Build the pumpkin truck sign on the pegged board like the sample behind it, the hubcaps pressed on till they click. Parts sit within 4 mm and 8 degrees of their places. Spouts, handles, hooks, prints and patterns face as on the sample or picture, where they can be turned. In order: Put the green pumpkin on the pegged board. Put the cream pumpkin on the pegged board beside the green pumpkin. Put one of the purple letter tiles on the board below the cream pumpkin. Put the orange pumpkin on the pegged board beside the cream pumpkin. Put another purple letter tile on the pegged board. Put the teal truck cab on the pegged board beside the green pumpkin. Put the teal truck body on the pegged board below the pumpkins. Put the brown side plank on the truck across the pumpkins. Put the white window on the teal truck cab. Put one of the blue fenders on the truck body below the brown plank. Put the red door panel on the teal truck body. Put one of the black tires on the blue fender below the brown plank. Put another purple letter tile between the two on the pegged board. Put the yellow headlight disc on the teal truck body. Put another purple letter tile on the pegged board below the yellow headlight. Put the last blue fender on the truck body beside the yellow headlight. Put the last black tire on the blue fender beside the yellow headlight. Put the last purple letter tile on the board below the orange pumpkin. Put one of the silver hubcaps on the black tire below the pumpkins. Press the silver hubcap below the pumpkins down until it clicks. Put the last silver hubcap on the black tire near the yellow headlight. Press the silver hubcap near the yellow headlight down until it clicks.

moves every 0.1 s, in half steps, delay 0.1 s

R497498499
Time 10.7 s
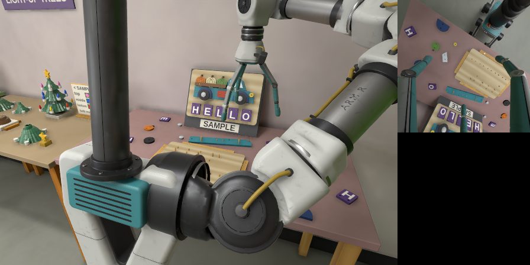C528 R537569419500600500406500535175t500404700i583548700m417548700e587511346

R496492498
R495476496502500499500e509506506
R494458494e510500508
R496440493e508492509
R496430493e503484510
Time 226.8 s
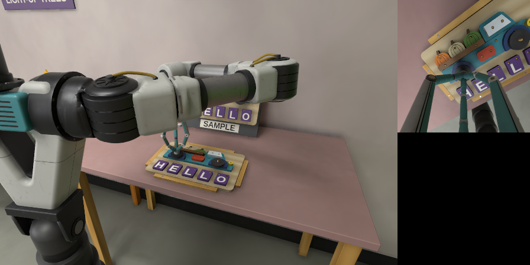C528 R478620446500600500510500400000t500493699i504503699m493504699e547538393

R499524498t500501500i500499500m501500500
R499528498t500508497i492494496m509495496
R500532500499500498500
R499532498
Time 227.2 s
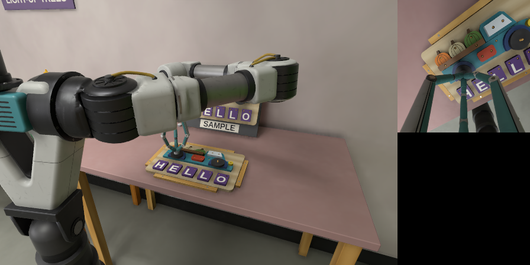C528 R477621447500600501510501400000t500494699i504503698m493504699e547538393

R500500500500500500500
R499498498
hold
Rt500506498
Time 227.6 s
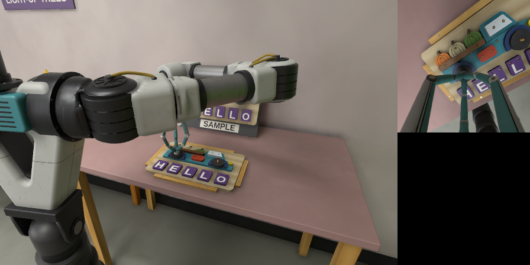C528 R477621447500600501510501400000t500495699i503503698m493505698e547538393

hold
hold
R497484502499500498500
R492470514496498498500t500503499i496496498m504497498
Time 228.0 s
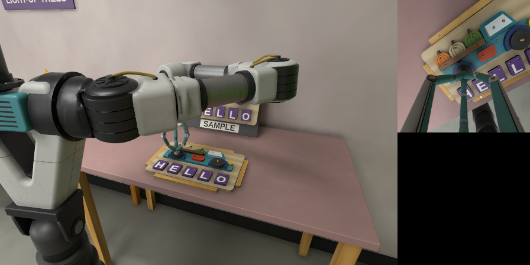C528 R477621447500600501510501400000t500495699i504503698m494504698e547538393

R480462547497490499500t500493500i505502500m496502500
R465466582499480498500t500484501i514507501m488507501
R453478611500460500500t500484501i515509501m487508501
R447488628500442500500e434492603
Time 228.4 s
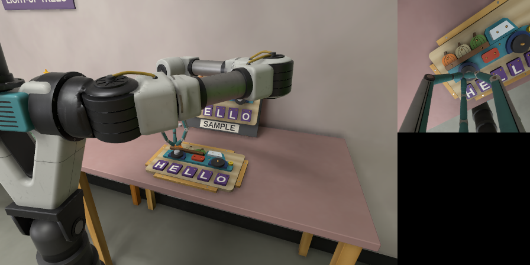C528 R475616453500600499514499401011t500487699i509505699m490506699e544537399

R446494634500430500500m496502500e427498603
R445496636501424502500e420500600
R445498636503422501500e418502592
R448500637503422501500
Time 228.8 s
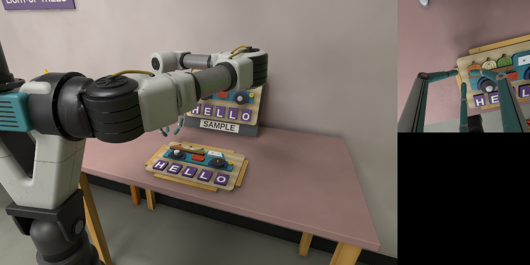C528 R467615474501600498547498412033t500477700i520512699m480511699e533536416

R458500638503420501500
R476500641501420502500
R505498640501420502500
R534498634503422501500
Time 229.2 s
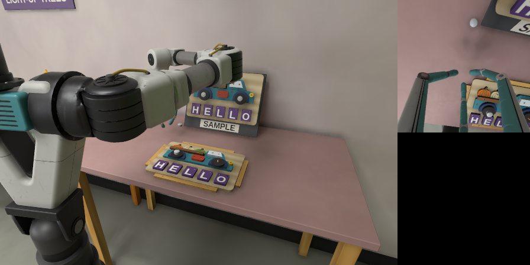C528 R460615496501600498580498440033t500477700i520512699m480511699e518537430

R560504625503422501500
R573512617503424501500
R568534597502436499500
R555554572502450499500
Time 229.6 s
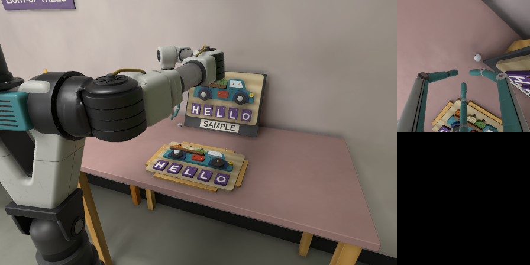C528 R467616518500600498598500479033t500477700i520512699m480511699e506539438

R535560542
R519552519
R507534508503494498500
R500520500
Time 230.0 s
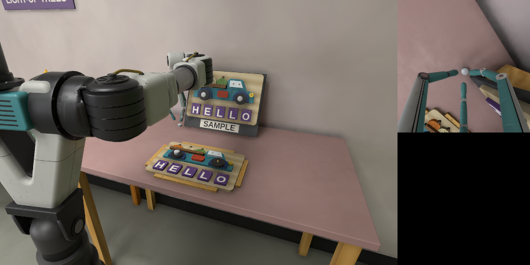C528 R475625527500600498600500500033t500477700i520512699m480511699e498544442

R499510498
hold
hold
hold
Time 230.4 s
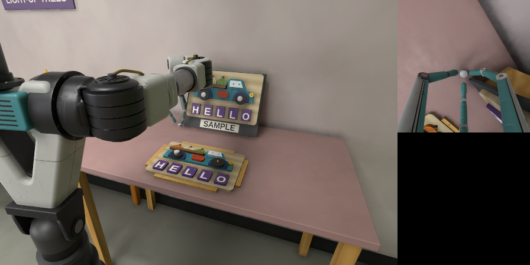C528 R475628528501600499600499501033t500477700i520512699m480511699e498546442

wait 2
R497504499501500502500
R497512499
R497522499
R497524499501500502500
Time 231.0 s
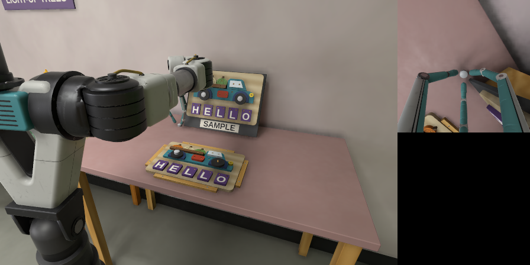C528 R475629528501600500600499501033t500477700i520512699m480511699e498546442

R497520499
R499514498
hold
hold
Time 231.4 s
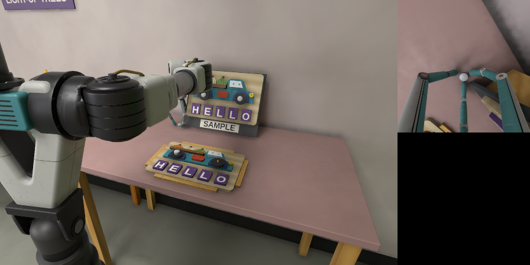C528 R475632528500600500600500501033t500477700i520512699m480511699e498548442

hold
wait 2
Rt500506500i496497500m504498500
Rt500512500i491494500m509495500
Rt500512500i490494500m510494500
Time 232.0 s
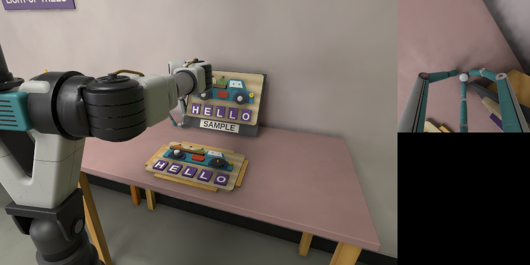C528 R475633528500600500600500501027t500480700i518510699m482510699e498549442

Rt500503499i496498499m504498499
Rt500505497i493496496m508495496
hold
Ri493496498m507496498
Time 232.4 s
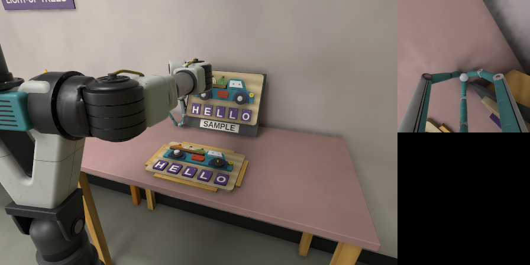C528 R475633528500600500600500501019t500485699i514508699m486508699e498549442

hold
hold
R496482498
R495460496
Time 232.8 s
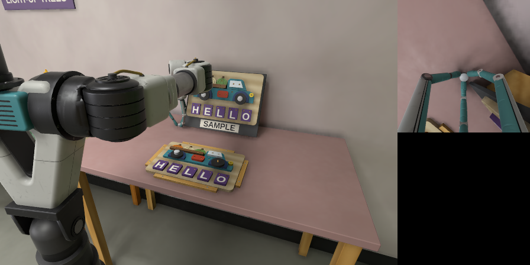C528 R475633528500600500600500501019t500485699i514508699m486508699e498549442

R491428489
R483404475
R465408446
R448426419
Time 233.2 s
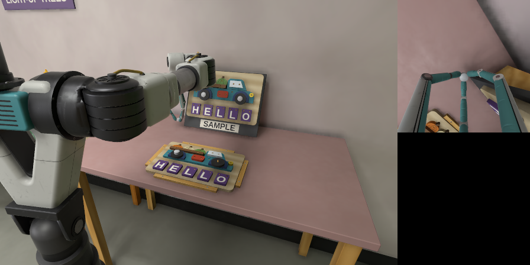C528 R473622526500600500600500501019t500485699i514508699m486508699e501544441

R434454395
R429474384e558480465
R433490375497502499500
R447494371
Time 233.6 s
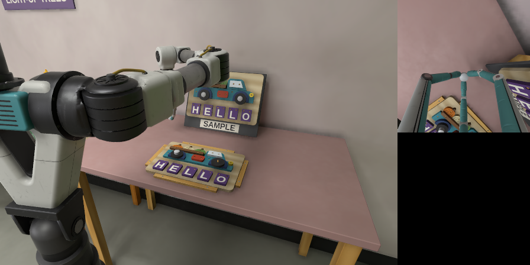C528 R464615510500600501600500501019t500485699i514508699m486508699e511538435

R480498367
R519498369
R555498375
R578498385
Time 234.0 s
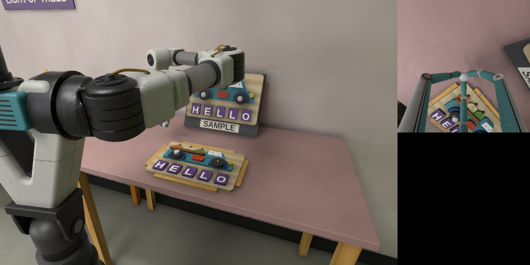C528 R462615490501600501600499500019t500485699i514508699m486508699e522537427

R591498391
R594498393498502501500
R595496395e579498384
R595496395
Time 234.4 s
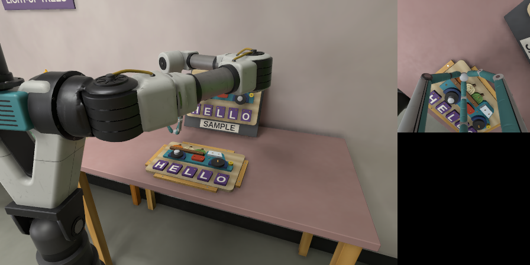C528 R476615472500600501600500499019t500485699i514508699m486508699e537537411

R596496397
R595498395
R596498397
R596498397
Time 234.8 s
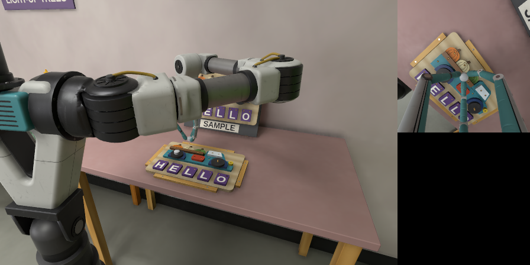C528 R492615456500600501600500499019t500485699i514508699m486508699e548538391

R596498397
R595500398
R586508406
R572516419
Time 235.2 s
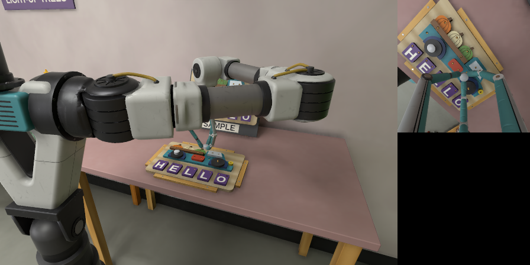C528 R508615440500600501600500499019t500485699i514508699m486508699e555539367

R551524441
R530526465
R513522483
R503516493t500504499i493496497m508496497
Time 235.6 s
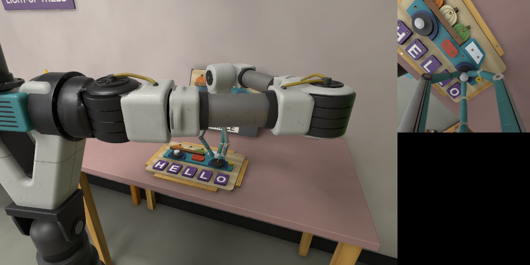C528 R517619431500600500600500499019t500485699i514508699m486508699e556541352

hold
hold
hold
hold
R497500499
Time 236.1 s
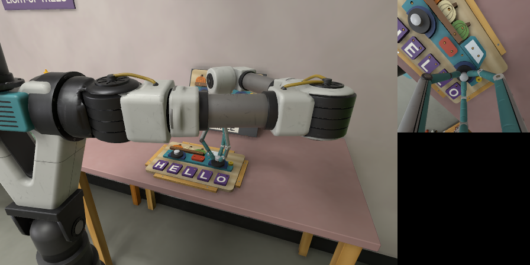C528 R517621431500600500600500499019t500485699i514508699m486508699e556541351

R497504499
R498506501
R500508500
R499508498
R499510498
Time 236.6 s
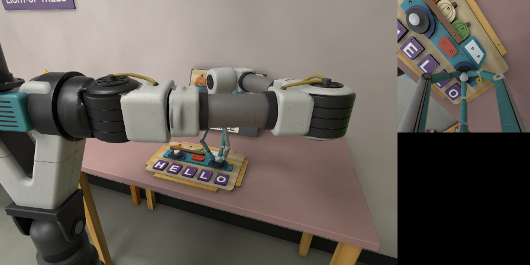C528 R517622431500600500600500499019t500485699i514508699m486508699e556541351

R497508499
R497504499
hold
Ri493497498m507495498
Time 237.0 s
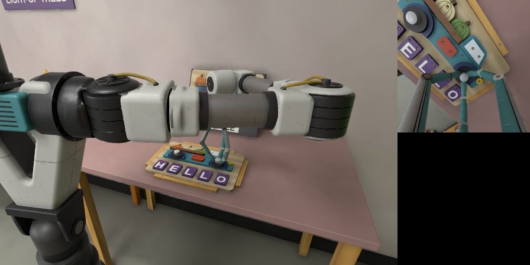C528 R517624431500600500600500499019t500485699i514508699m486508699e556542351

hold
hold
Rt500502500i496498499m504498499
R497498499t500499500i500499500m501500500
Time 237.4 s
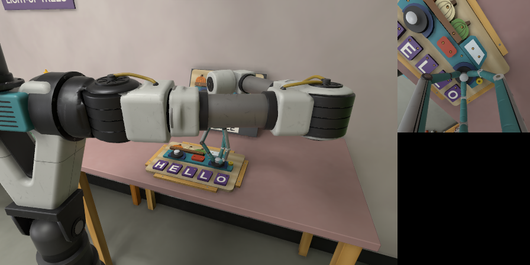C528 R517624431500600500600500499019t500485699i514508699m486508699e556542351

R497496499i501500500m499501500
Rt500498500i502501500m499501500
R497494499t500498500m498501500
R498490497t500497500i502502500m498501500
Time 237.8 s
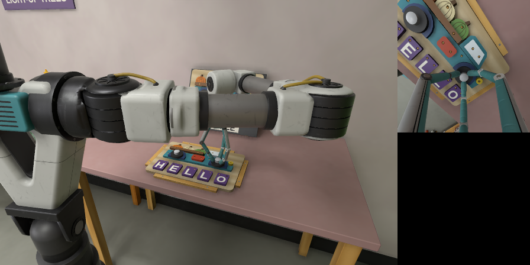C528 R517623431500600500600500499023t500483699i516508699m484509699e556542352

R498478497t500497500m498501500
R499468498t500497500i502501500m498501500
R499470498i502501500
Rm499501500
